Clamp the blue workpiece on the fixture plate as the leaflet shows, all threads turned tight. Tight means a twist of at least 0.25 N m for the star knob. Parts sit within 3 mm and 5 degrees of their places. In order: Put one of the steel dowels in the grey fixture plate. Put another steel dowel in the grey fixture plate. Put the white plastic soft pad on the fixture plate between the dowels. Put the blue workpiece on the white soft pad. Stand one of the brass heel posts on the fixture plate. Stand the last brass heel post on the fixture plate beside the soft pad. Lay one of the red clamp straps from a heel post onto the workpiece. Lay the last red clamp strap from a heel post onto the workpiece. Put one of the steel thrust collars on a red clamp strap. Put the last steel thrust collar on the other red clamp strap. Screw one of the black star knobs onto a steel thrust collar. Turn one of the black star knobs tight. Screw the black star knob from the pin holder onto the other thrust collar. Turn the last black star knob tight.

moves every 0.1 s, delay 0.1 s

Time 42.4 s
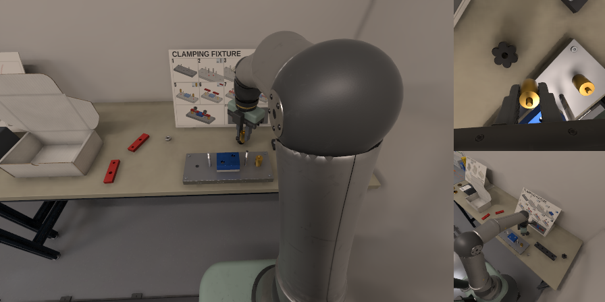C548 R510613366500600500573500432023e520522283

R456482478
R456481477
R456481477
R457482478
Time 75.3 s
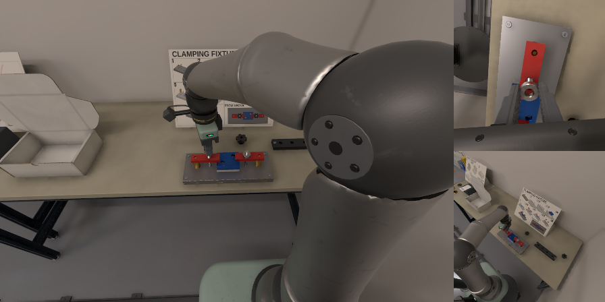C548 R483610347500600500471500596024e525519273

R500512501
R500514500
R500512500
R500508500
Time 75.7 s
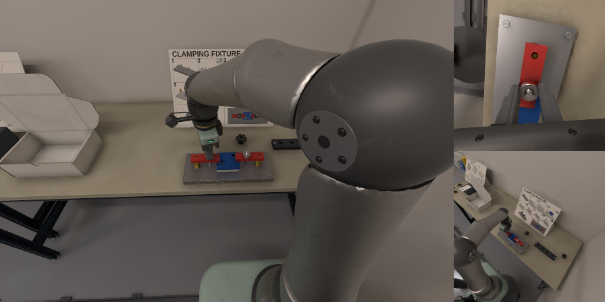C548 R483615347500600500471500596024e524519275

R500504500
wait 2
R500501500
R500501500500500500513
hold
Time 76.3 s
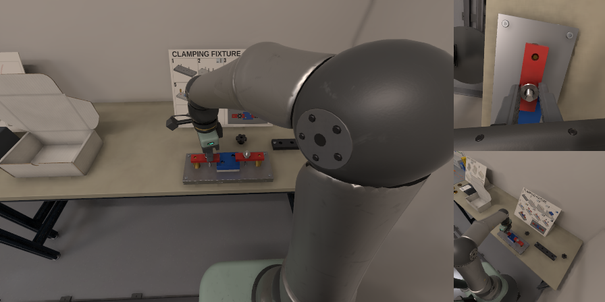C548 R483616347500600500471500596024e523520275

hold
hold
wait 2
R500491500
R501481501500499500500
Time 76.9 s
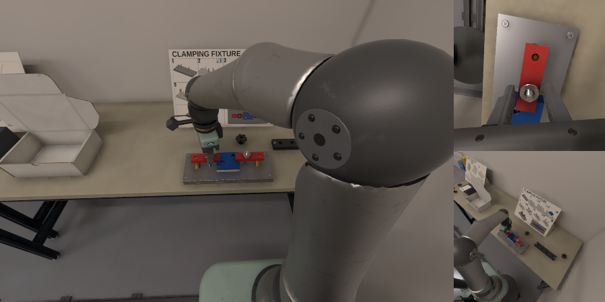C548 R483617347500600500471500596037e523520276

R505470506500495500500
R510464512500490500505
R519473522500487500500
R528490532500485499509
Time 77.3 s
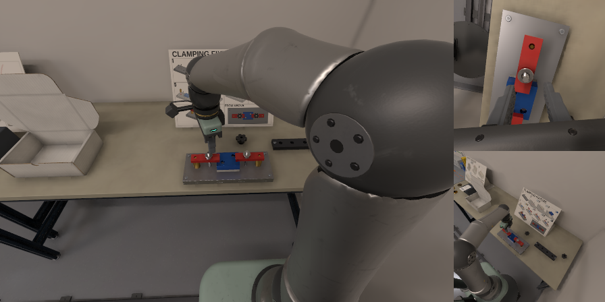C548 R486605350500600500463500593042e526519273

R532508537500484499500
R532519537500484500509
R531524536500484500500
R530525536500484500504
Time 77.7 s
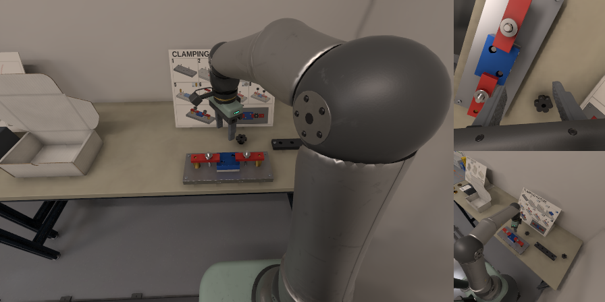C548 R499606365500600500442500582060e525521282

R528526532501485500500
R523525527501487500500
R514520516501492500500
R505516506500496500500e497504509
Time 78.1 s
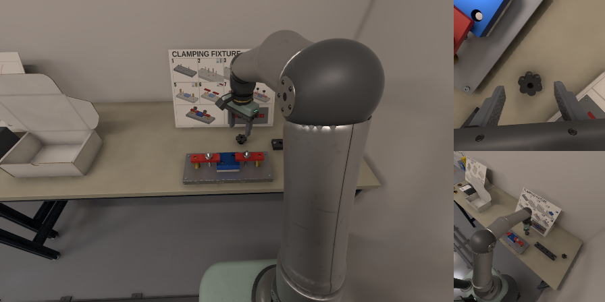C548 R510616378500600500427500568064e525526296

R501508500
R500503500
hold
hold
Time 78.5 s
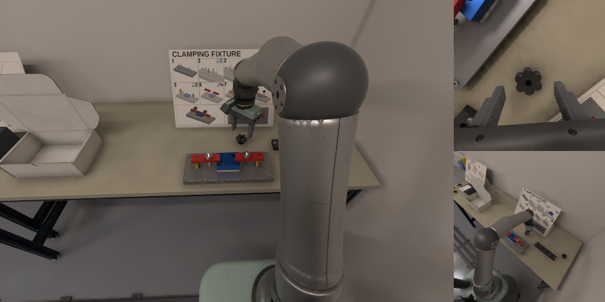C548 R512622381500600500423500564064e524527298

R500504500501500500494
R500509499500500500488
R500515500500500500500
R501520500
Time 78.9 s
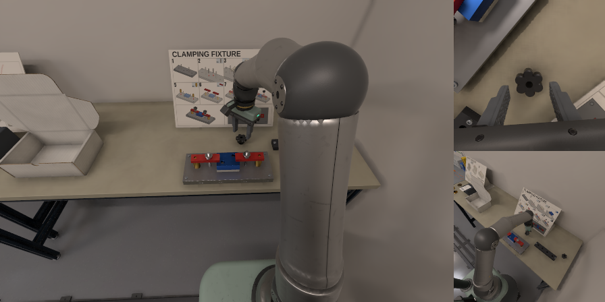C548 R512623380500600500423500564052e524528299

R501517499
R500511500
R500505500
R500502500
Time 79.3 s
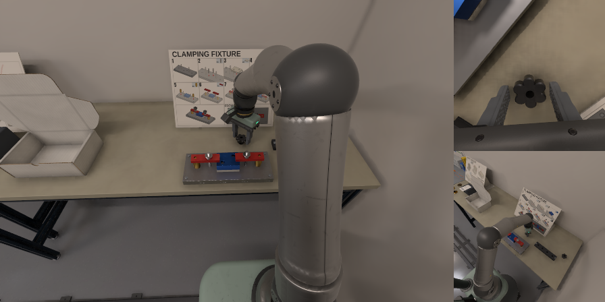C548 R513630380500600500423500564052e524529301

hold
R500500500500500500478
hold
hold
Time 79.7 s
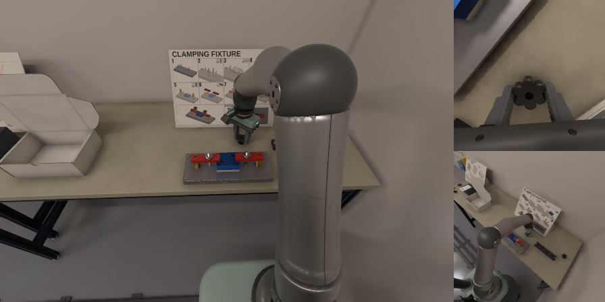C548 R513631380500600500423500564039e524529301

hold
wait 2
R500492500
R499484499500499500500
R494479493500496500500
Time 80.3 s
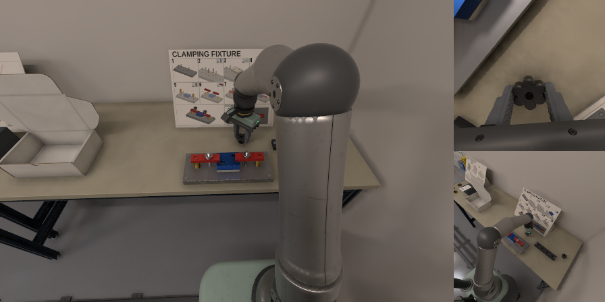C548 R513628380500600500423500564039e524529301

R487477486500493500500
R478474476500489500500
R472473468499485500500
R469473465500484500500
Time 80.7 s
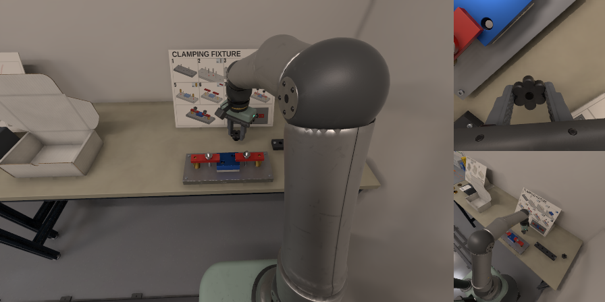C548 R507619374500600501417499555039e525525292

R469474464500484500500
R468475464499484500500
R469477465499485500500
R473482469499487500500
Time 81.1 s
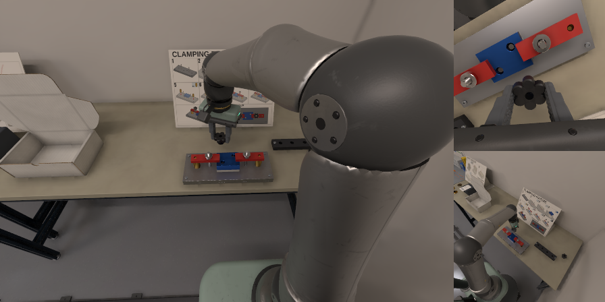C548 R493608358500600501406500533039e526520279

R478489474500489500500
R487500486500493500500
R495507495
R499507500
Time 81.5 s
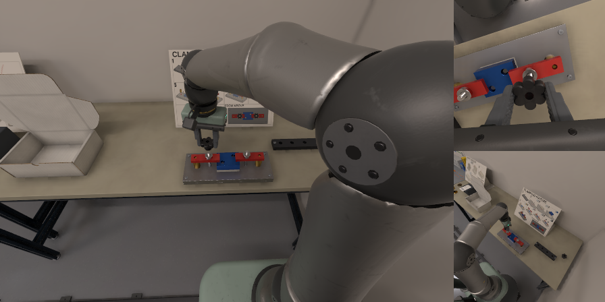C548 R484603347500600501401500517039e527519272

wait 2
R500500500
hold
R500503500
R501506500
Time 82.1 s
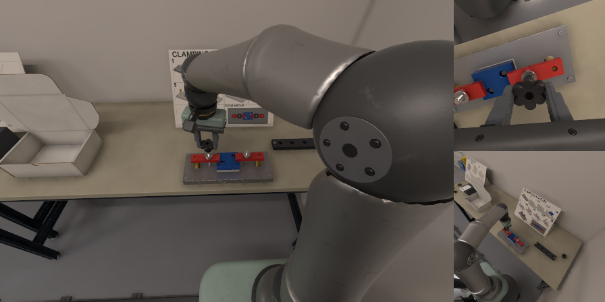C548 R483605347500600500401500517039e526519272

R501508501
R500509501
R500509500
R500507500
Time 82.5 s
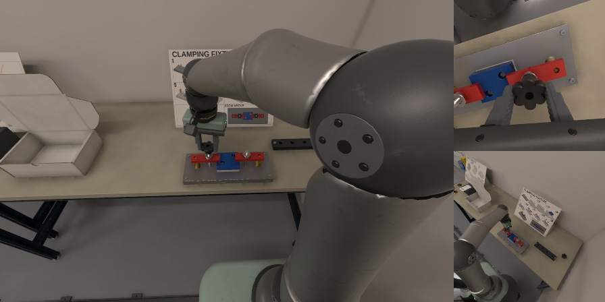C548 R484608347500600500401500517039e526519273

R500504500
hold
hold
R500502500500522500500
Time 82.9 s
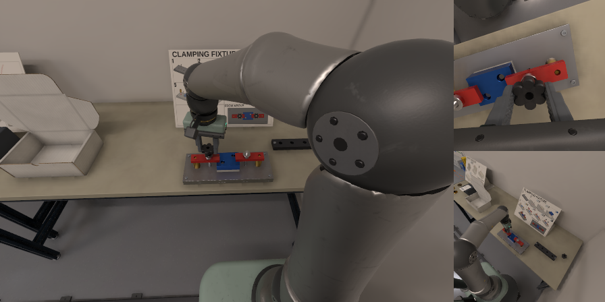C548 R483610347500600500401500517039e526519274

R500502500500544500500
R500502500500551500500
R500502500500552500500
R500502500500553500500
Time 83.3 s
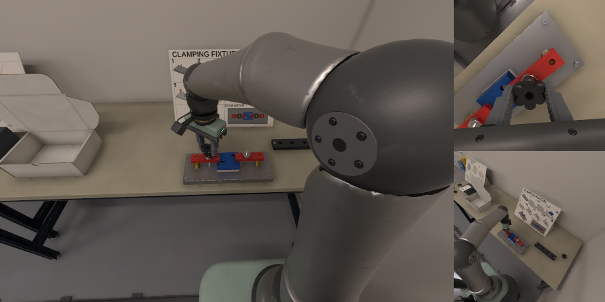C548 R483610347500600500423500563039e526519274

R500502500500553500500
R500502500500553500500
R500502500500552500500
R500502500500552500500
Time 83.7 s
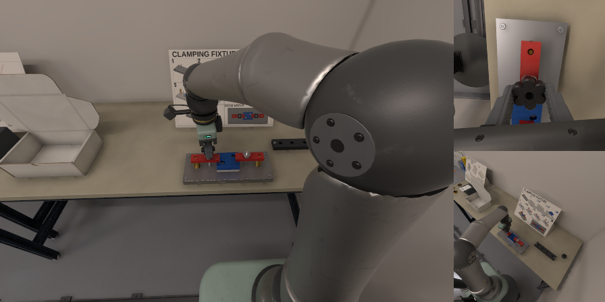C548 R484610347500600500492500600039e525519274

R500502500500553500500
R500502500500553500500
R500502501500553501500
R500502501500553501500
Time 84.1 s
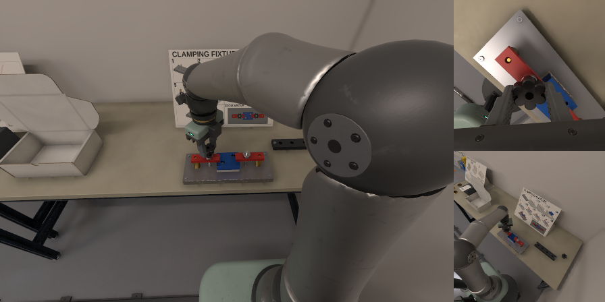C548 R483610347501600500565500576039e525519274

R500502501500552500500
R500502501500552500500
R500502501500553500500
R500502501500553500500
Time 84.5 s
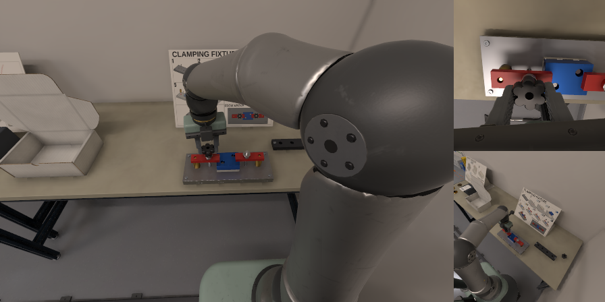C548 R483610347501600500599499517039e524519274

R500502501500553500500
R500502501500553500500
R500502501501552500500
R500502501501552500500
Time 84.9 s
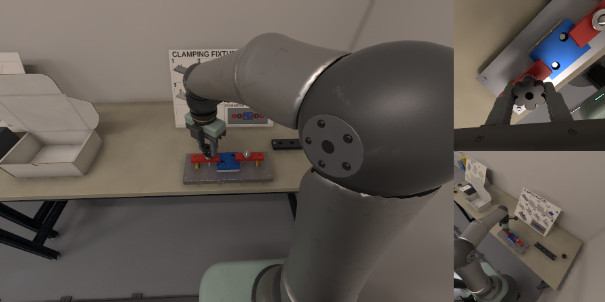C548 R483610347500600499581499441039e524519274

R501502501500553500500
R501502501500553500500
R501502500500553500500
R500502500500553500500
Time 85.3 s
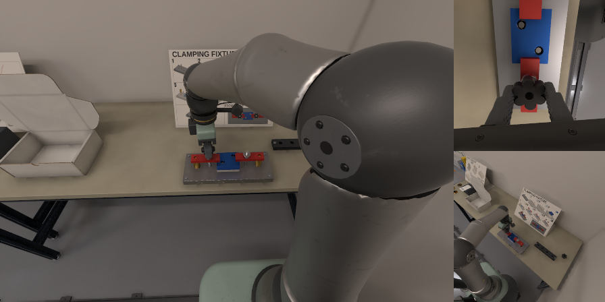C548 R483610347500600499505499400039e524519273

R500502500500549500500
R501502500500530500500
R501502500500511500500
hold
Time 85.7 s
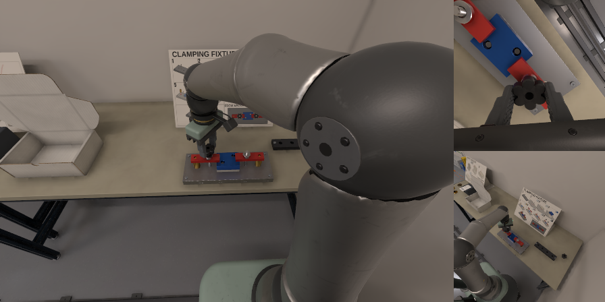C548 R483610347500600500443500418039e524519273

hold
R500502500500500500512
hold
hold
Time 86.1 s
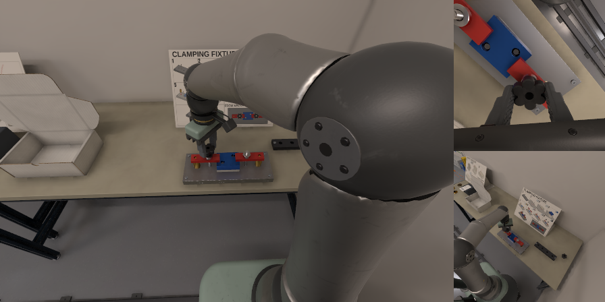C548 R483610347500600500442500419039e524519273

hold
R500499500500497500500
R500500500500478500500
R500500500500458500500
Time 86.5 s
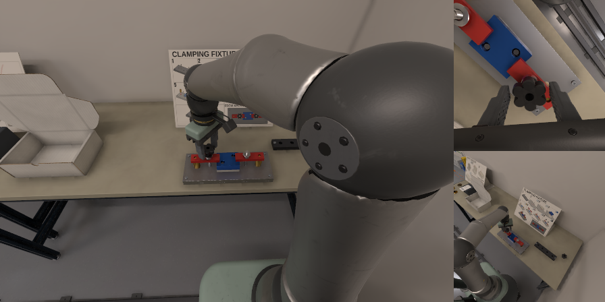C548 R483610347500600500443500418051e523519273

R500500500500449500500
R500500500500448500500
R500500500500448500500e498500498
R500500500500447500500
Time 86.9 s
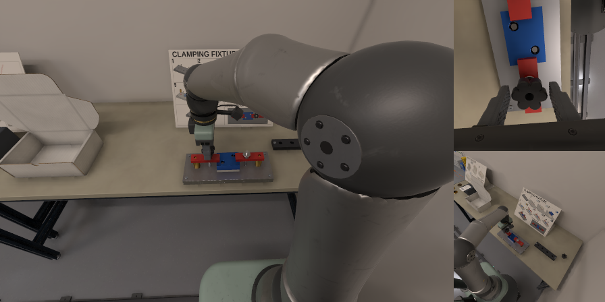C548 R483610347500600500511500401051e524519273

R500499500500447500500
R501499501500448500500
R500500500500448500500
R500500500500447500500
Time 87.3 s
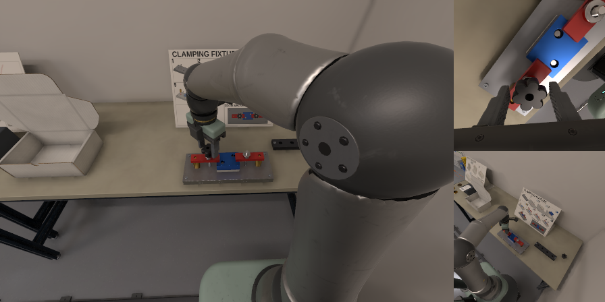C548 R484610347500600500573500431051e523519273

R500500500500447500500
R500500500500448500500
R500500500500448500500
R500500500500448500500
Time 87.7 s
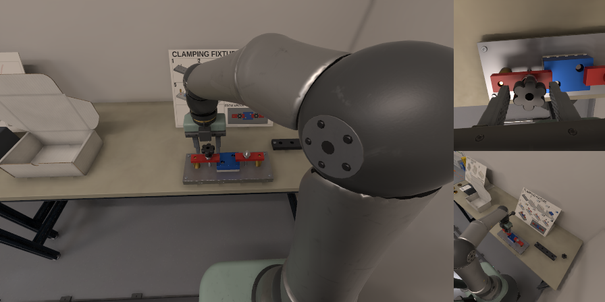C548 R483610347500600500600500505051e524519273

R500500500500447500500
R500500500500447500500
R500500500500448500500
R500500500500448500500
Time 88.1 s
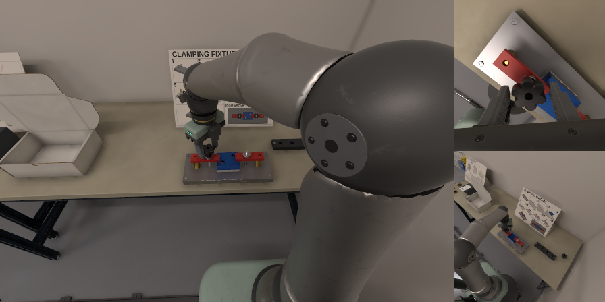C548 R483610347500600500557500582051e525519274

R500500500500448500500
R500500500500448500500
R500500500500447500500
R500500500501448500500
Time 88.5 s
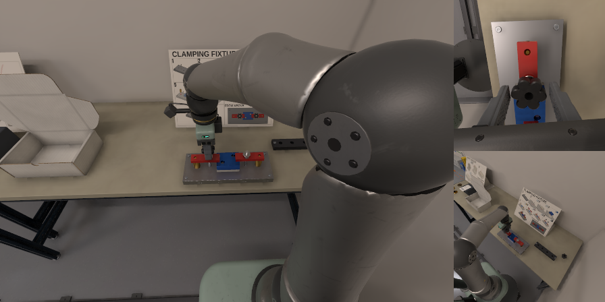C548 R483610347500600500491500600051e525519274

R500499500500448500500
R500499500500447500500
R500500500500447500500
R500500500500452500500
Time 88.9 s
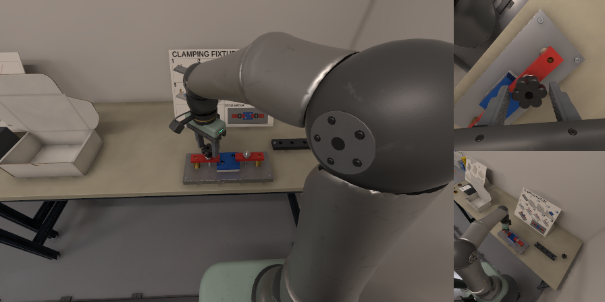C548 R483610347500600500416500554051e526519274

R500500500500470500500
hold
hold
R500500500500500500478
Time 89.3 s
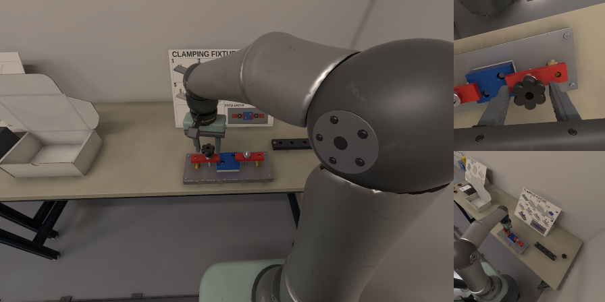C548 R483610347500600500401500510051e526519274

hold
hold
hold
R500500500500504500500
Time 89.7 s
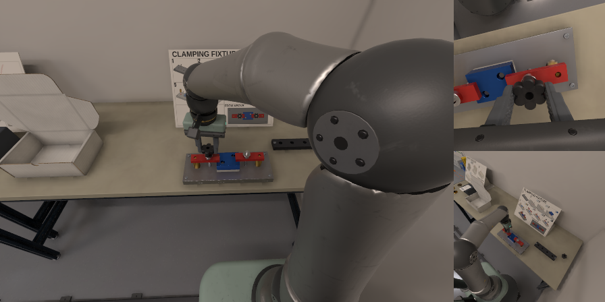C548 R483610347500600500400500510039e526519274

R500500500500523500500
R500500500500543500500
R500500500500551500500
R500500500500552500500
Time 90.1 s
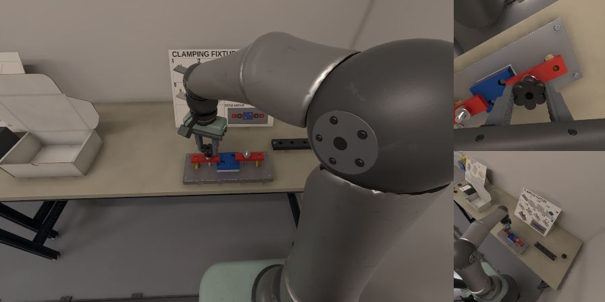C548 R483610347500600500410500543039e526519274

R500500500500553500500
R500500500500553500500
R500500500500553500500
R500500500500553500500
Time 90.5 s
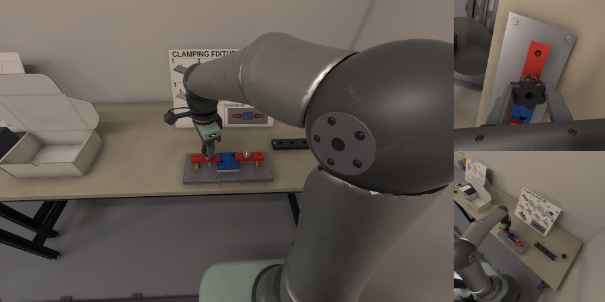C548 R483610347500600500468500595039e525519274

R500500500500553500500
R500500500500553500500
R500500500500553500500
R500500500500553500500
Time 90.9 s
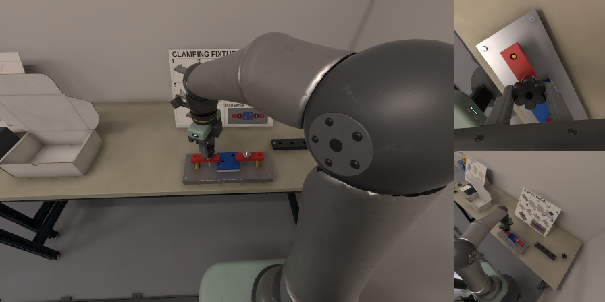C548 R483610347500600500547500588039e525519274

R500500500500553500500
R500500500500553500500
R500500500500553500500
R500500500500553500500
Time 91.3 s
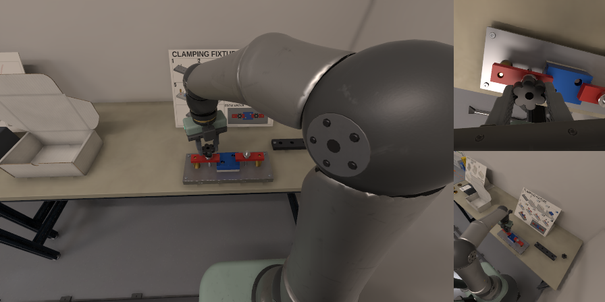C548 R483610347500600500596500526039e525519274

R500500500500553500500
R500500500500553500500
R500500500500553500500
R500500500500553500500e496500498
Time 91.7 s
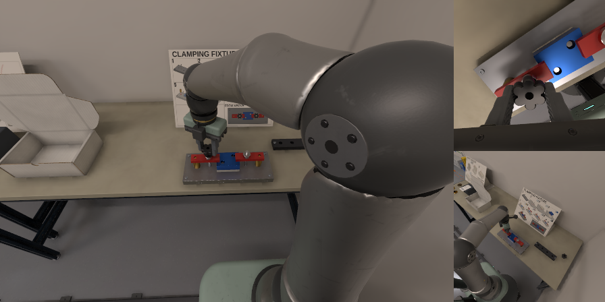C548 R483610347500600500585500448039e524519273

R500500500500553500500
R500500500500553500500
R500500500500553500500
R500500500500553500500
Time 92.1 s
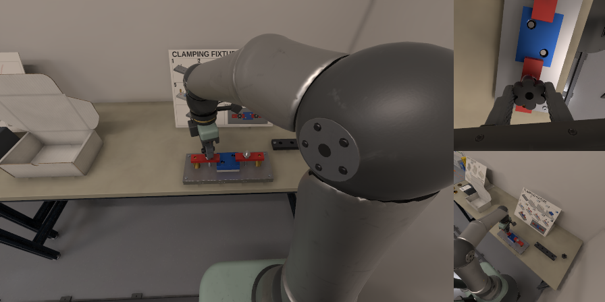C548 R483610347500600500531500405039e523519273

R500500500500553500500
R500500500500549500500
R500500500500530500500
R500500500500510500500
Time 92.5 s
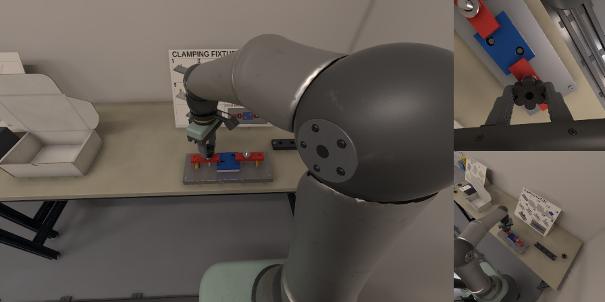C548 R483610347500600500446500416039e523519273

R500500500500502500500
hold
R500500500500500500512
hold
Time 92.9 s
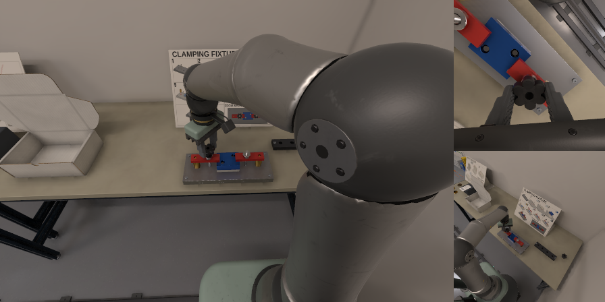C548 R483610347500600500438500421039e523519273

hold
hold
R500500500500496500500
R500500500500478500500
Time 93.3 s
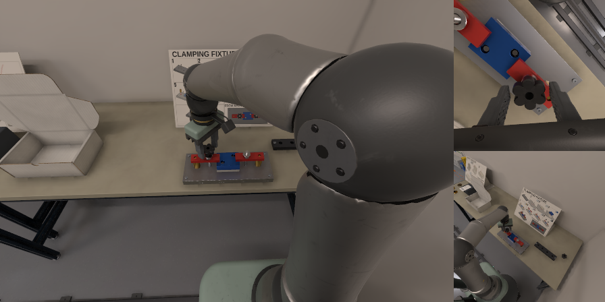C548 R483610347500600500438500421051e523519273

R500500500500458500500
R500500500500449500500
R500500500500448500500
R500500500500447500500
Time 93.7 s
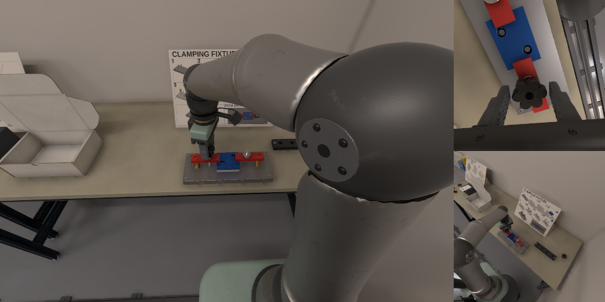C548 R483610347500600500487500401051e523519273

R500500500500447500500
R500500500500448500500
R501500500500448500500
R500500500500447500500
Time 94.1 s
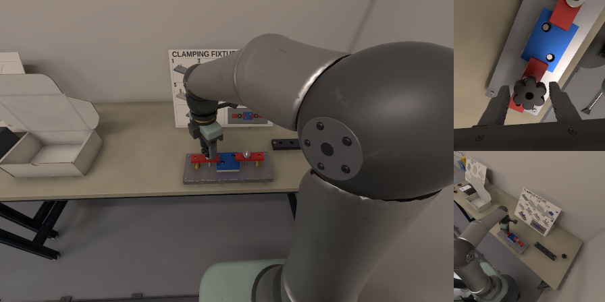C548 R483610347500600500562500422051e524519273

R500500500500447500500
R500500500500448500500
R500500500500448500500
R500500500500448499500
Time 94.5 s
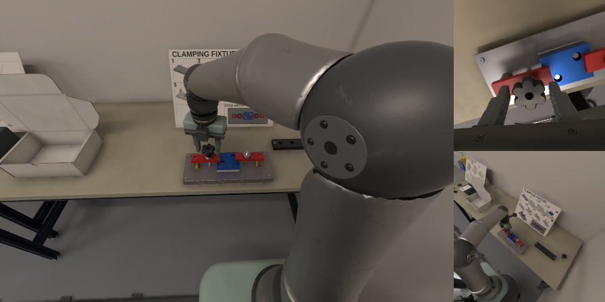C548 R483610347500600500600500491051e524519273

R500500501500448499500
R500500500500447500500
R500500500500447500500
R500500500500448500500
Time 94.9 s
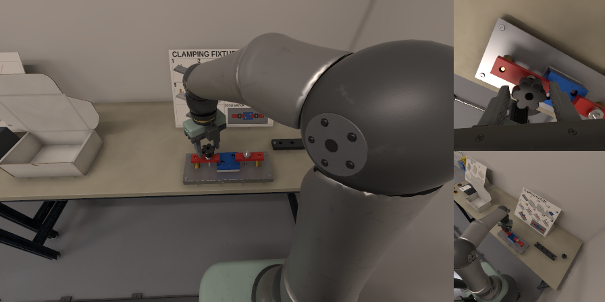C548 R484610347500600500575500566051e525519274

R500500500500448500500
R500500500500448500500
R500500500500448500500
R500500500500447500500
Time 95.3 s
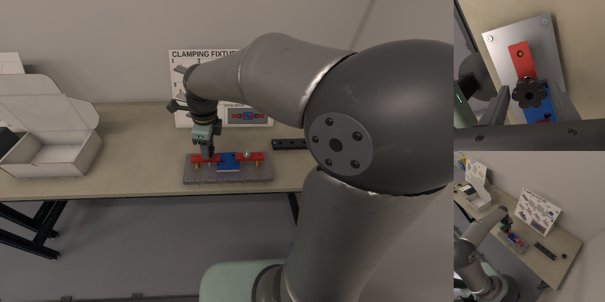C548 R483610347500600500505500600051e525519274

R500500500500447500500
R500500500500448500500
R500500500500448500500
R500500500500448500500
